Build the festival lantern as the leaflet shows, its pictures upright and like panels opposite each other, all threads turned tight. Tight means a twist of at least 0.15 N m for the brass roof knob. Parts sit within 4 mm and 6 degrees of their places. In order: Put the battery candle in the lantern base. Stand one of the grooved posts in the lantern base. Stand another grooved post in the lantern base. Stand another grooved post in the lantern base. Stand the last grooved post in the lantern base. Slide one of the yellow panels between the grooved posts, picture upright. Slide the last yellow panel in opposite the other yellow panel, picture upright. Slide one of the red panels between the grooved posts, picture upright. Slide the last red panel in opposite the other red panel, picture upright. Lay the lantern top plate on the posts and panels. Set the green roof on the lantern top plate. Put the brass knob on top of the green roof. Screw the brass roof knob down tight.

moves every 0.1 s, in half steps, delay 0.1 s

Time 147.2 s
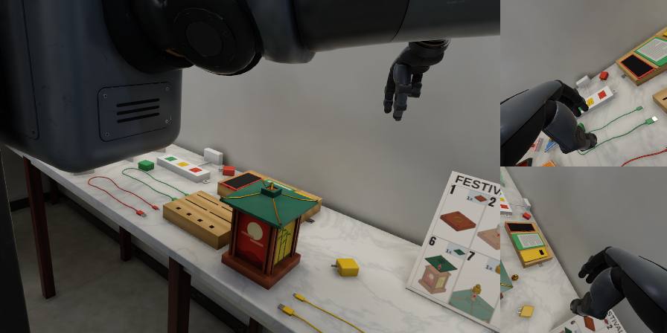C522 R577533427502600501522499598041t517518624i526576625m506576625r487540566e561485313 L429574516500600500446500416042t516483624i526424624m506424624r487460567e348491447

hold
hold
R500502500
R500510500e500514500 L500508500e501506502
R499524498e500528500 L500524500e501522502
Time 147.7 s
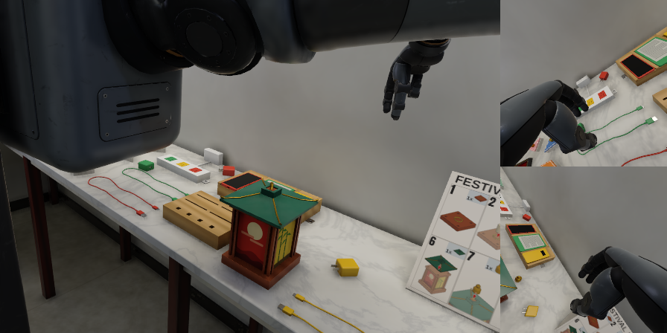C522 R576533427500600500523500597041t517518624i526576625m506576625r487540566e562486313 L429574516500600500446500416042t516483624i526424624m506424624r487460567e348492447

R500536500e500538500 L500536500e500536500
R501538502e500540500 L500538500e500538500
R500530500e500534500 L500530500e500532500
R500514500 L500514500
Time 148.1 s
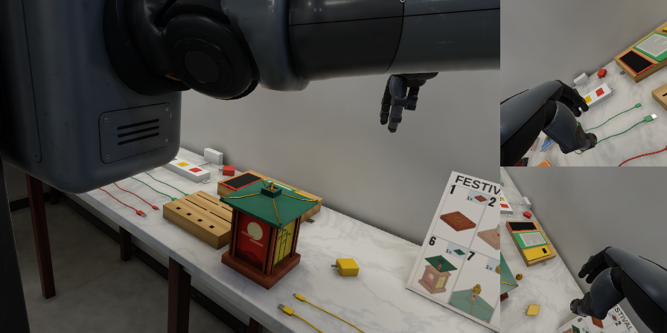C522 R576541427500600500523500597041t517518624i526576625m506576625r487540566e562494313 L429582516500600499446500416042t516483624i526424624m506424624r487460567e348499447

R499504498
hold
hold
hold
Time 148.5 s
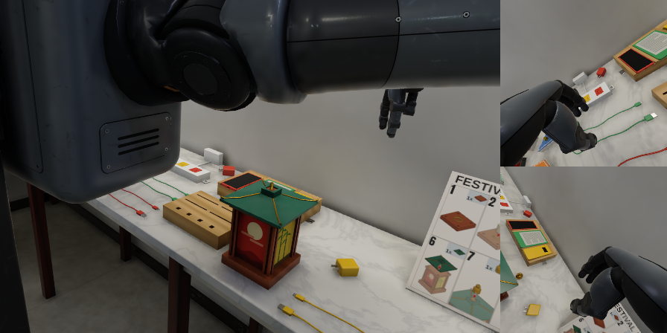C522 R576542427500600500523500597041t517518624i526576625m506576625r487540566e562495313 L429583516500600500446500416042t516483624i526424624m506424624r487460567e348500447

R494508505500494500500
R486518512500486500500
R479536520500476500500
R474552525500468500500
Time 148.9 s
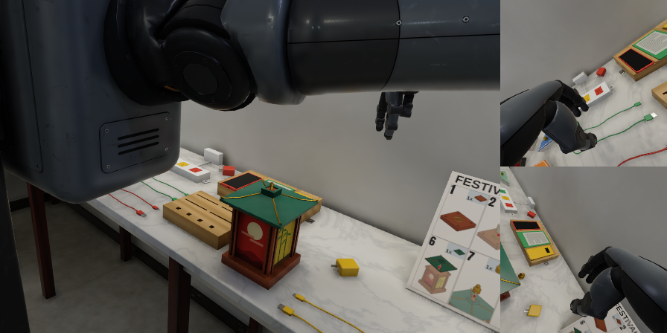C522 R574545429500600500515500599041t517518624i526576625m506576625r487540566e563499316 L429583516500600500446500416042t516483624i526424624m506424624r487460567e348500447

R473562526500464500500
R473564526500464500500
R471564526500464500500
R471564526500464500500
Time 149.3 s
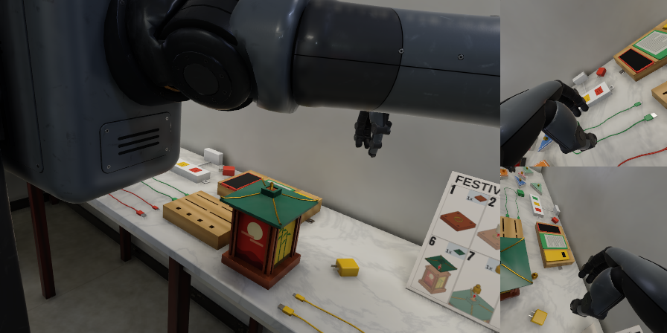C522 R568558435500600500488500599041t517518624i526576625m506576625r487540566e565510322 L429583516500600500446500416042t516483624i526424624m506424624r487460567e348500447

R473564526500464500500
R473564526500464500500
R473564526500464500500
R473564526500464500500
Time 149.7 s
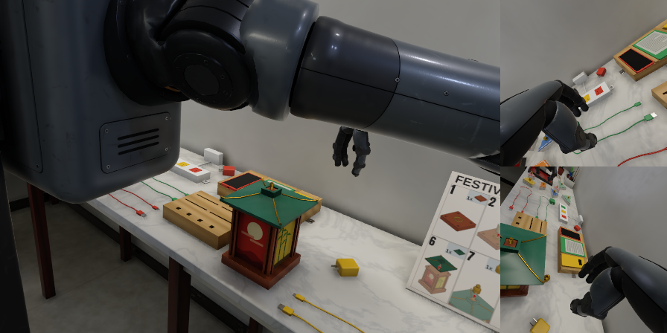C522 R562572440500600500461500592041t517518624i526576625m506576625r487540566e566521332 L429583516500600500446500416042t516483624i526424624m506424624r487460567e348500447

R470562525500464500500
R473562526500464500500
R473564526500464500500
R473562526500464500500e488530556
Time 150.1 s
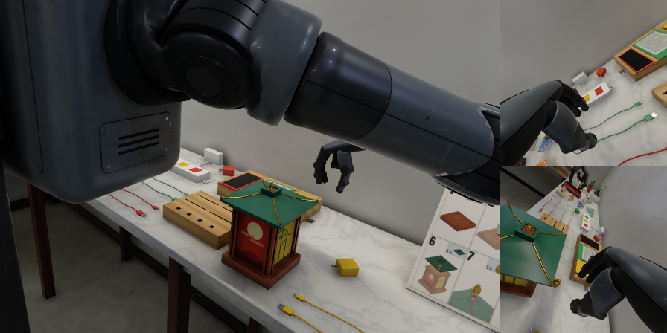C522 R556587446500600500437500578041t517518624i526576625m506576625r487540566e563530343 L429583516500600500446500416042t516483624i526424624m506424624r487460567e348500447

R472564524500464500500
R473564526500464500500
R473562526500464500500
R471562526502464499500
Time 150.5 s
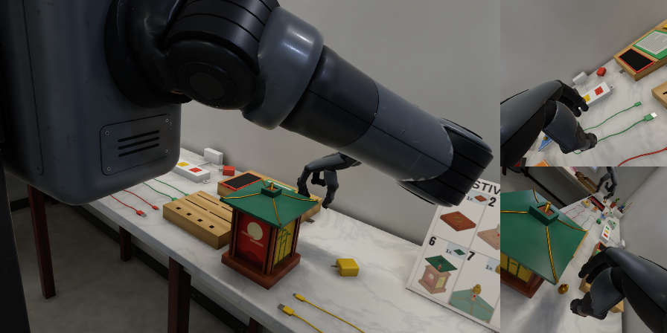C522 R550601452500600499418500558041t517518624i526576625m506576625r487540566e559537356 L429583516500600500446500416042t516483624i526424624m506424624r487460567e348500447

R471564526502464499500
R474560525500466500500 L500500500
R480544517500474500500
R488528511502484499500
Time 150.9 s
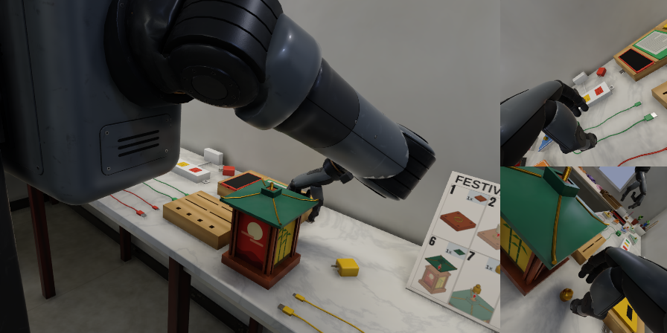C522 R543614457499600499406499535041t517518624i526576625m506576625r487540566e551541370 L429583516500600500446500416042t516483624i526424624m506424624r487460567e348500447

R496514505502492499500
hold
hold
hold
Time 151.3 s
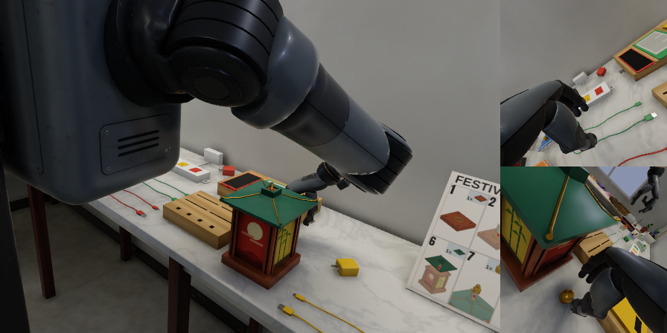C522 R542617458499600500404499529041t517518624i526576625m506576625r487540566e549542373 L429583516500600500446500416042t516483624i526424624m506424624r487460567e348500447

R500500500
hold
R499506498
R499516498
R497532499
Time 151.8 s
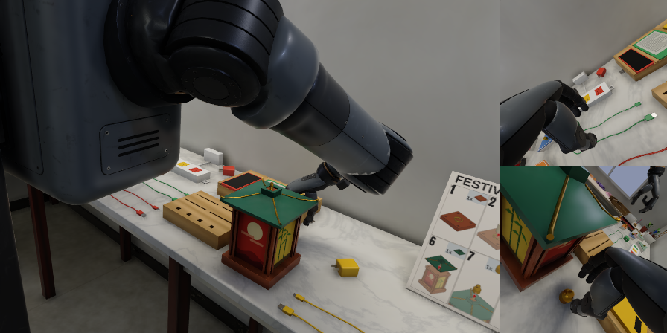C522 R542618458500600500404500530041t517518624i526576625m506576625r487540566e549542373 L429583516500600500446500416042t516483624i526424624m506424624r487460567e348500447

R497546499
R496554497
R499552498
R499542498
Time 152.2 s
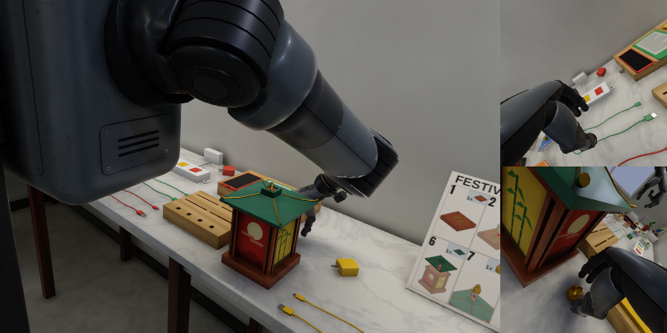C522 R542628458499600500404499530041t517518624i526576625m506576625r487540566e543546377 L429583516500600500446500416042t516483624i526424624m506424624r487460567e348500447

R500528500
R500516500499500498500
hold
Ri500501500
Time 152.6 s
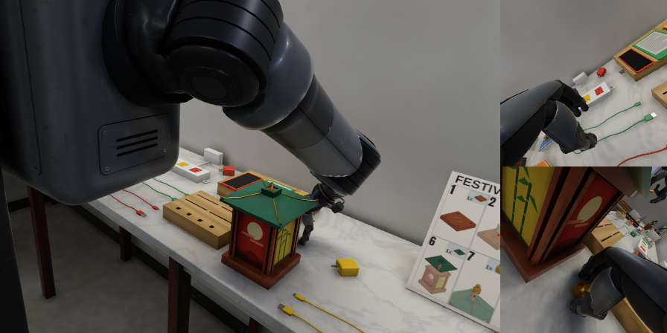C522 R541632458500600500404500530041t517517624i526575625m506575625r487540566e541546380 L428583516500600500446500416042t516483624i526424624m506424624r487460567e348500447

hold
hold
R502502499t500506500i500495500m500495500
R502494499
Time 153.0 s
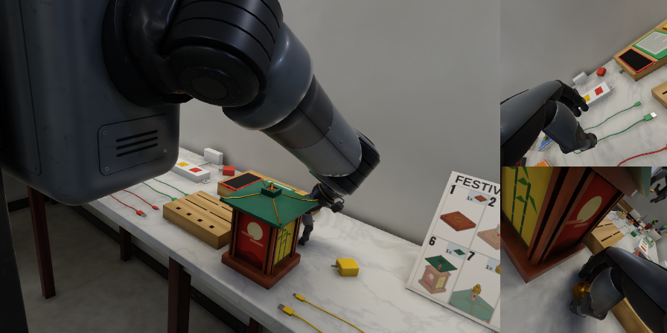C522 R542632458500600500404500530041t517518624i526575625m506575625r487540566e541546379 L429583516500600500446500416042t516483624i526424624m506424624r487460567e348500447

R502492499i499494500m500495500
Rt500505500i499494500m500495500
R499496498500502500500i499495500m500495500
Rt500505500i499494500m500495500
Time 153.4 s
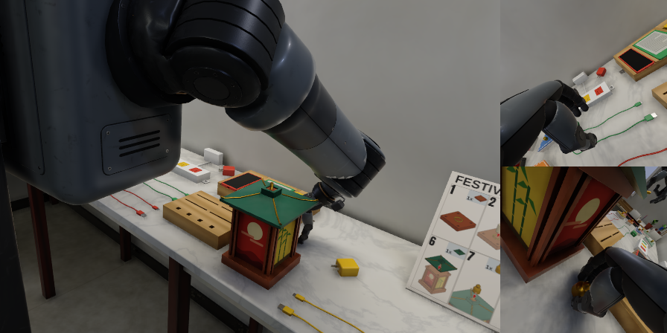C522 R542631458500600499405500530027t517524624i525567625m506568625r487540566e542546378 L429583516500600500446500416042t516483624i526424624m506424624r487460567e348500447

Rt500505500i499494500m500495500
R503500501500502500500t500500499i500499500m500495500
Rt500508498i500495499m500497499
Rt502525492i499488495m500491495r500501498
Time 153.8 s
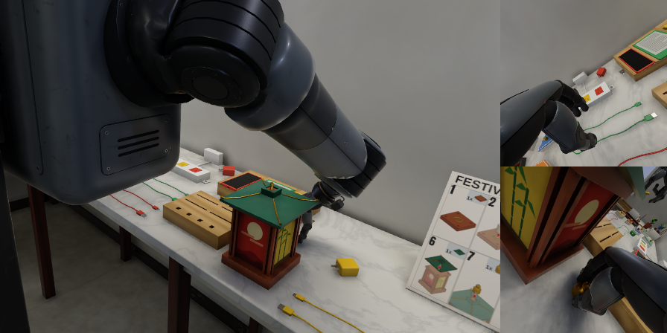C522 R542631458500600499405500531023t517525624i525564625m506564625r487540566e542546377 L429583516500600500446500416042t516483624i526424624m506424624r487460567e348500447

R499500498t504537485i498481493m500485492r500500497e504494500
R497498499500502500500t503530489i499485494m500487494r500500497
R500488500t504529489i499485495r500500497
R500474500500498500500t504529489r500500497
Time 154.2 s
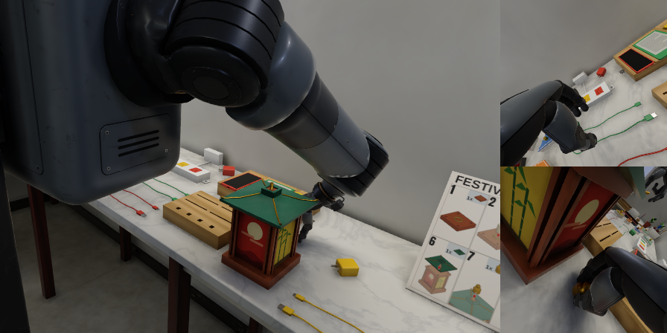C522 R542630458500600499405500532019t516528623i525563624m506564624r487540563e544545376 L429583516500600500446500416042t516483624i526424624m506424624r487460567e348500447

R500448500501488502500t504530489m500486494r500500497
R500424500501482502500t504531488i499484494r500500497
R498408501500476500500t504534485i499482493m500484492
R497398499500472500500t505538483i498480492m500482491r500501498
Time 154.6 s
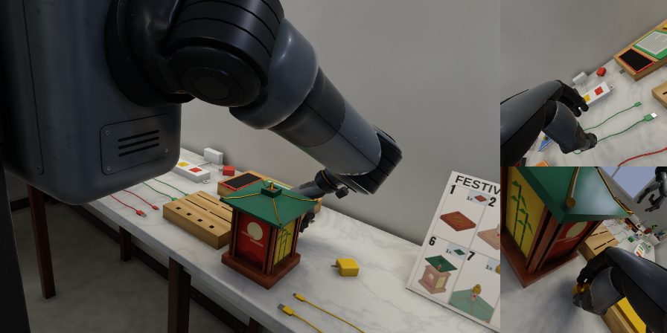C522 R542617458500600500403500523019t517528623i525563625m506564624r487540559e549541374 L429583516500600499446500416042t516483624i526424624m506424624r487460567e348500447

R495396498498472501500t505539482m500481491r500501498e522456504
R492396497498474501500e521454505
R487404493498474501500t506538482r500501499e516462501
R481412485500474500500e517468493
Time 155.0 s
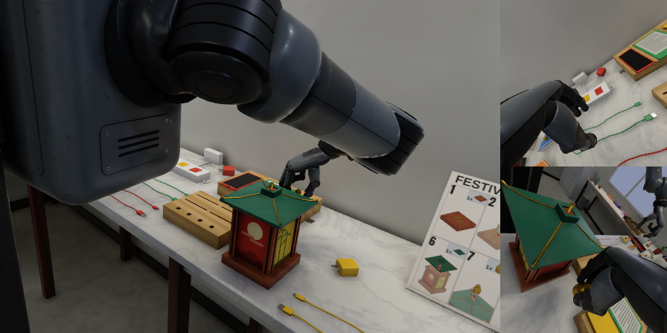C522 R540595457500600500400500502018t516529623i525563624m506564624r487541557e554532374 L429583516500600499446500416042t516483624i526424624m506424624r487460567e348500447

R470424468500476500500e521476480
R462434452498476501500e523482466
R453450436498474501500e523488458
R448460426499474503500e522492452
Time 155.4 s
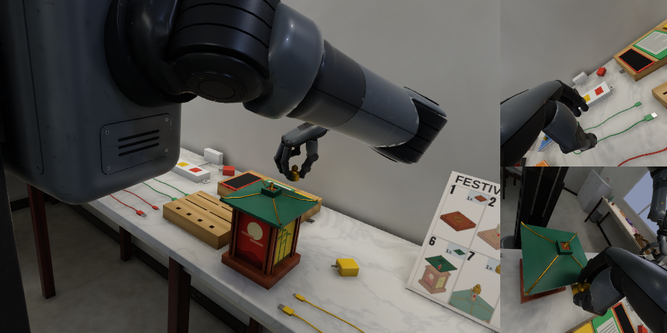C522 R534579449501600500401501483018t517529623i525563625m506564624r487542557e559527368 L429583516500600499446500416042t516483624i526424624m506424624r487460567e348500447

R448474426499476503500e519496454
R451486433498478501500
R463498451498484501500
R479502473498490501500
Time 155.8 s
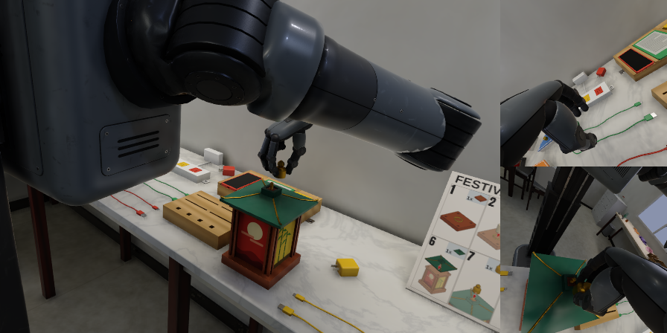C522 R523574434500600500406501466018t517529623i525563625m506564624r487542557e562527359 L429583516500600500446500416042t516483624i526424624m506424624r487460567e348500447

R489504488
hold
hold
hold
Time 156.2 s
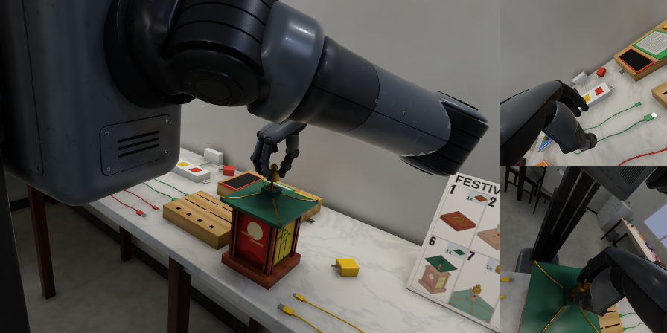C522 R521575431500600500407500463018t517529623i525563625m506564624r487542557e562527358 L429583516500600500446500416042t516483624i526424624m506424624r487460567e348500447

R498502501
R496504502
R498508501
R500510500
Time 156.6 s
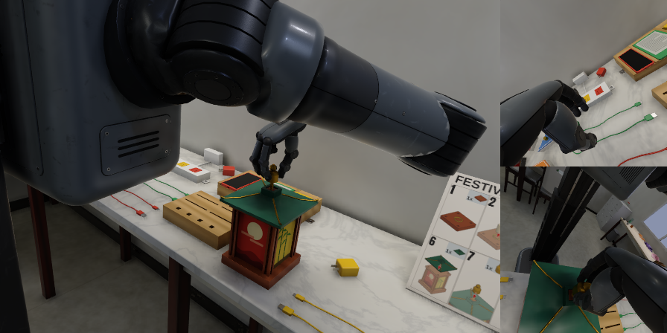C522 R520576431500600500407500463018t517529623i525563625m506564624r487542557e562528359 L429583516500600500446500416042t516483624i526424624m506424624r487460567e348500447

R500514500
R500516500
R500518500
R498516501
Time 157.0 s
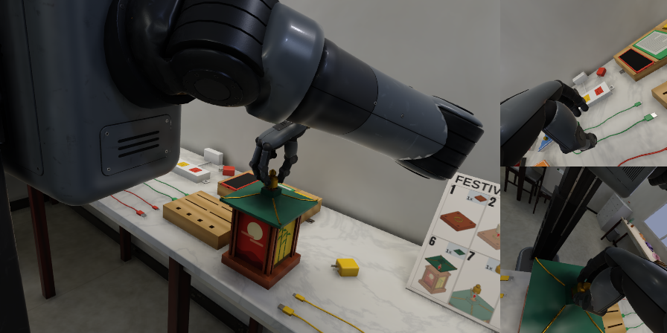C522 R521579432500600500407500463018t517529623i525563624m506564624r487542557e561529359 L429583516500600500446500416042t516483624i526424624m506424624r487460567e348500447

R497510499
R499510498
hold
hold
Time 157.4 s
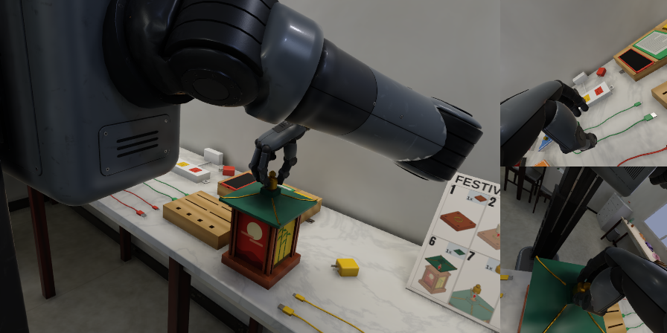C522 R520579431500600500407500463018t517529623i525562624m506564624r487542557e561529359 L429583516500600500446500416042t516483624i526424624m506424624r487460567e348500447

hold
hold
R500510500500540500500
R500510500500580500500
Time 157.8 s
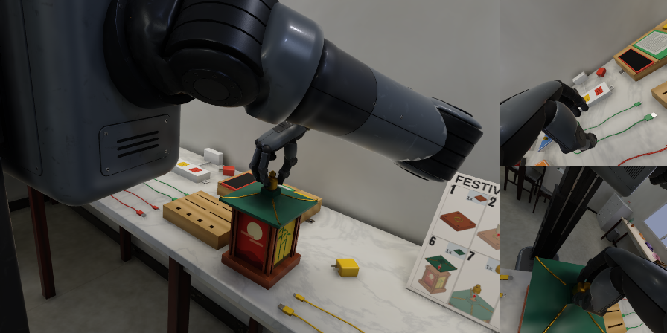C522 R520579432500600500403500474018t517529623i525563624m506564624r487542557e562530356 L429583516500600499446500416042t516483624i526424624m506424624r487460567e348500447

R501510497500596500500e515490413
R503510496500598500500
R502510499500598500500
R501510502498600501500
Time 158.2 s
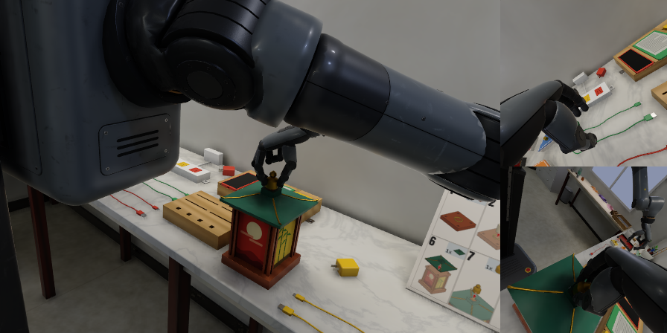C522 R520579431500600500410500544018t517529623i525563624m506564624r487542557e565526338 L429583516500600500446500416042t516483624i526424624m506424624r487460567e348500447

R502510499498598501500
R502510499500596500500
R502510499500598500500
R501510497500598500500
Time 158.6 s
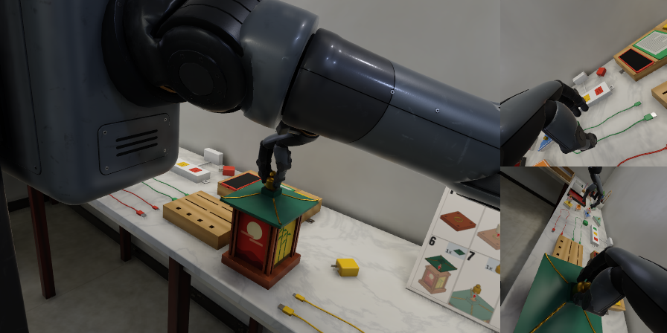C522 R520579432500600500463500593018t517529623i525563624m506564624r487542557e563527326 L429583516500600500446500416042t516483624i526424624m506424624r487460567e348500447

R502510499500598500500
R502510499500598500500
R502510499499598498500
R502510499497598499500
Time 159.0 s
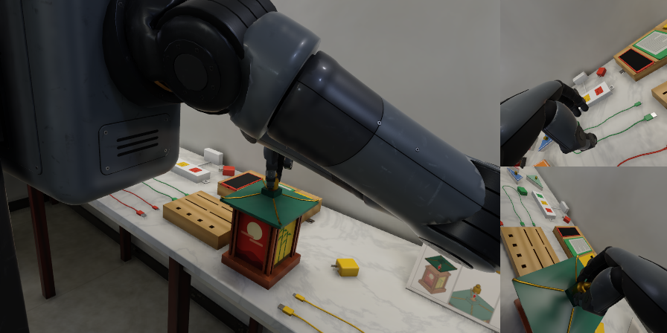C522 R520579432500600500535500594018t517529623i525563624m506564624r487542557e556544330 L429583516500600500446500416042t516483624i526424624m506424624r487460567e348500447

R502508499498598501500
R501508497497594499500
R501508497499558498500
R501508497499520498500
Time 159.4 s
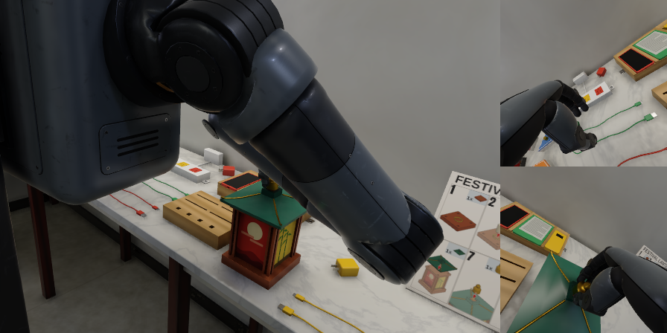C522 R520579432500600501582500557018t517529623i525563624m506564624r487542557e547557343 L429583516500600499446500416042t516483624i526424624m506424624r487460567e348500447

hold
hold
R501508497
hold
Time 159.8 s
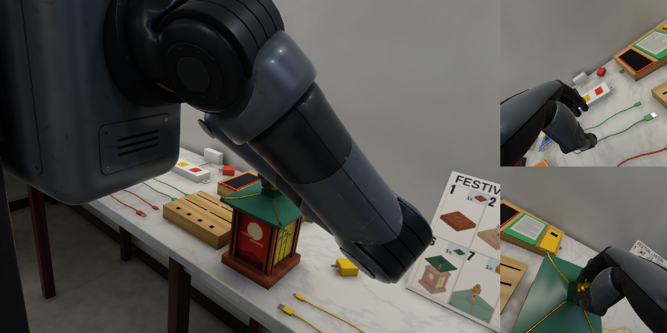C522 R520579432500600501583499556018t517529623i525563624m506564624r487542557e547557344 L429583516500600500446500416042t516483624i526424624m506424624r487460567e348500447

Rt502522493i499489497m500489496
R501508497498500501500t500502500i500499500m500499500
Rt500499500i500501500m500501500
R503508496498498501500t500499500i500501500m500501500
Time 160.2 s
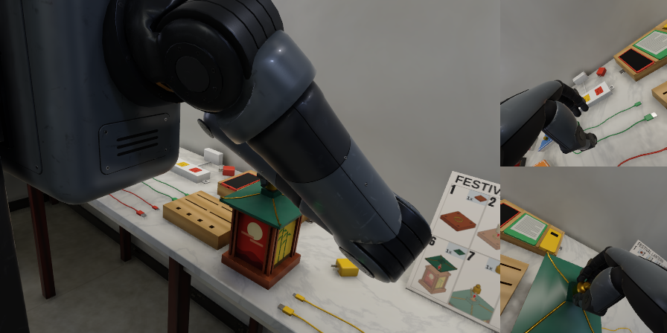C522 R520579432500600500583500556022t517527624i525564625m506565624r487542557e547557344 L429583516500600500446500416042t516483624i526424624m506424624r487460567e348500447

Rt500499500i500501500m500502500
R502500499t500498500i500502500m500502500
R500496500500480500500t500494500i501507500m500507500r500499503
R500496500500440500500i501507499m500505500r500499505e538456448
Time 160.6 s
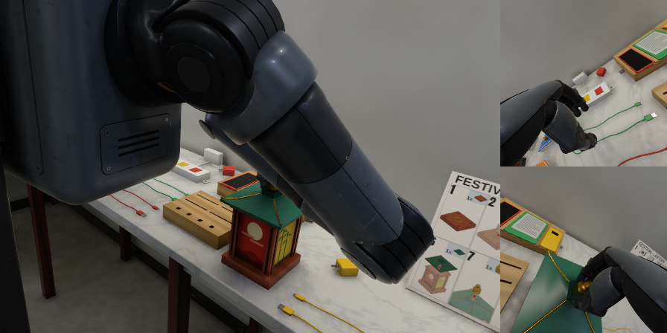C522 R520580432500600500579500562028t517524624i525568625m506569624r487542558e548556342 L429583516500600499446500416042t516483624i526424624m506424624r487460567e348500447

R502500499501408502500t500497500m500502500r500499505
R501500497501394502500i500501500r500499506
R501500497501392502500t500501500r500499505
R500498500501392502500
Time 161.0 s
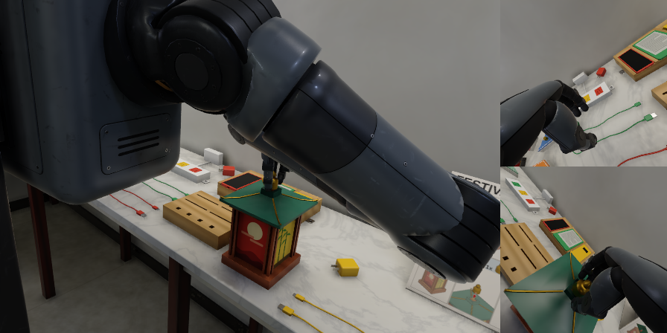C522 R521580431500600499516501599034t517521624i526572625m506571624r487540565e558540327 L429583516500600500446500416042t516483624i526424624m506424624r487460567e348500447

R499498503501394502500i500499500
R501498502501398502500
R503498501501402502500
R503498501499404503500
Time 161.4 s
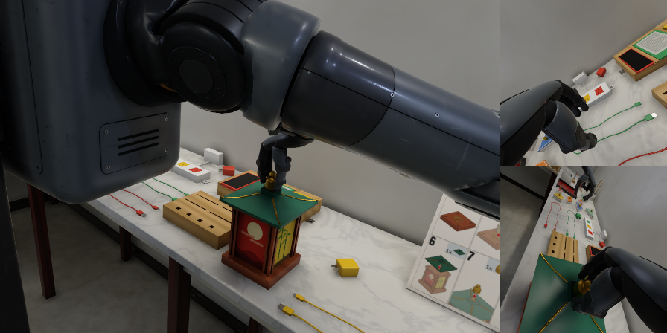C522 R521580431501600499442501581033t517522624i526572625m506571624r487540566e564524329 L429583516500600500446500416042t516483624i526424624m506424624r487460567e348500447

R501498502499402503500
R498496501499398503500
R496496502499394503500
R496498502499392503500
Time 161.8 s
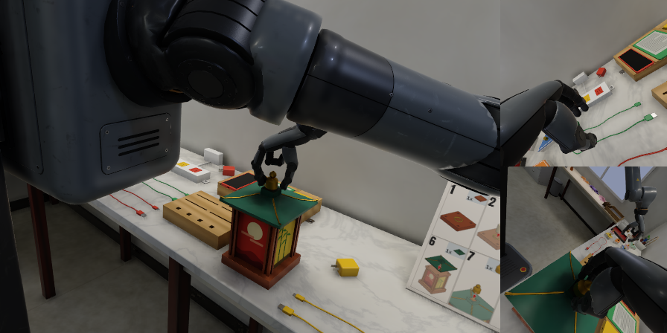C522 R521580431500600500402500519033t517522624i526572625m506571624r487540566e565526344 L429583516500600500446500416042t516483624i526424624m506424624r487460567e348500447

R498498501499392503500
R500498500500390500500
R498498501500390500500e476494592
R496500500499392498500e481458589
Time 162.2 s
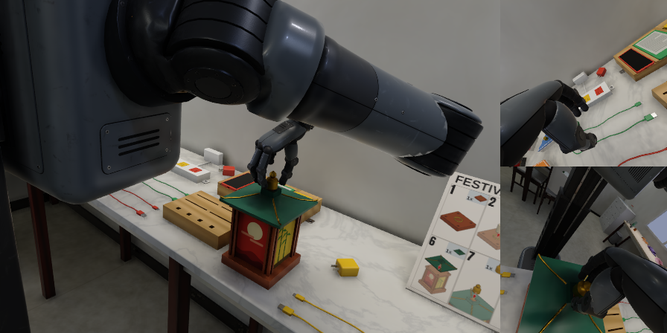C522 R521580432499600501419500441033t517522624i526572625m506571624r487540566e560527364 L429583516500600500446500416042t516483624i526424624m506424624r487460567e348500447

R497498499499398498500e485430580
R502498499497438499500e489450548
R502498499497480499500
hold
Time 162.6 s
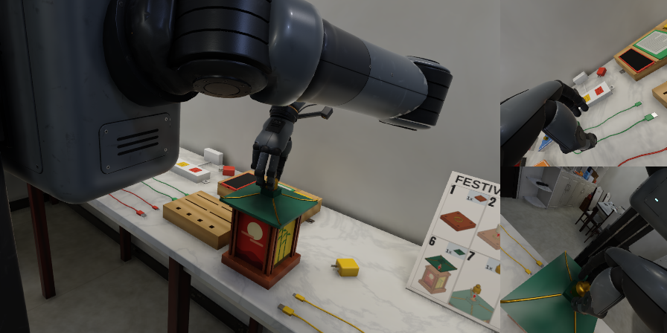C522 R520580432500600499456499410033t517522624i526572625m506571624r487540566e558518375 L428583516500600499446500416042t516483624i526424624m506424624r487460567e348500447

hold
hold
R498500501
Rt500505500i500495500m500495500
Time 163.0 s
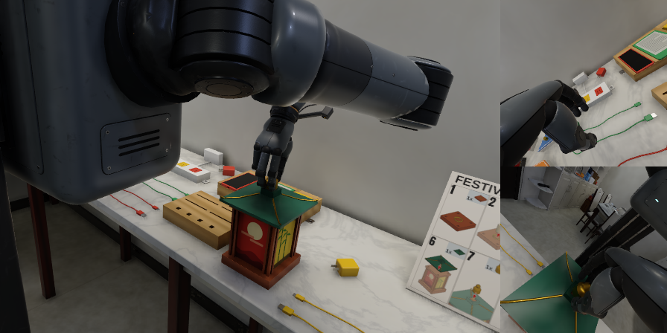C522 R521580431500600499456499410033t517522624i526572625m506571624r487540566e558518375 L429583516500600500446500416042t516483624i526424624m506424624r487460567e348500447

Re503486501
Rt500505500i500495500m500495500
R502500499500502500500t500499500i500495500m500495500e503482501
Ri500495500m500495500e501486502
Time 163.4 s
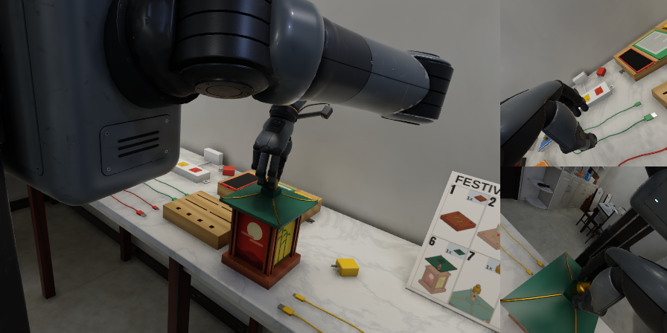C522 R520580432500600499455499411024t517525624i525566625m506565625r487540566e558515375 L429583516500600500446500416042t516483624i526424624m506424624r487460567e348500447

R500500500500502500500i499495500m500500499
Rt501509498i500497499m500497499
R500500500t502525493i499491497m500491496r500500498
R500500500500524500500t503531490i499487495m500487495r500500497
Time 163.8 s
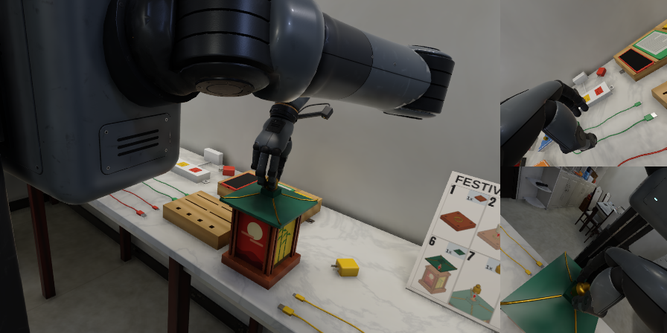C522 R520580432500600499454499411021t517526623i525563625m506563624r487540566e558515375 L429583516500600500446500416042t516483624i526424624m506424624r487460567e348500447

R500500500502562499500m500487494
R501500497502590499500t504528490i499485495m500485494r500500497
R501502497500600500500t505530488i499484494m500484493r500500497
R501500497501602502500t506534486i499482493m500483492r500500497
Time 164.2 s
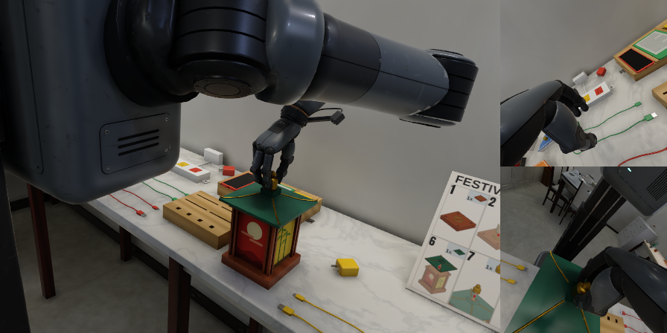C522 R520580432500600500412500452019t515528623i525563624m506563624r487540562e563515364 L429583516500600499446500416042t516483624i526424624m506424624r487460567e348500447

R502500499500604500500t507537483i498481492m500481491r500500497
R500500500500604500500t507538483i498480492
R500502500500604500500r500501497e513470412
R502502499502598499500m500480490
